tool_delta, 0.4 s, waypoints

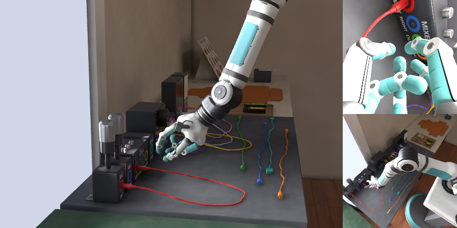R -11 451 1517, -66 73 18, 4 -21 98, 24, tips 0 -25 147, 25 -9 147, 15 22 147, 5 -7 131, 20 7 93. Base. Camera 519, 0 21 98, 100 0 0

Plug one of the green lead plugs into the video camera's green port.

R442636483480494521499t500500500i500500500m500500500r500500500l500500500 B500500500
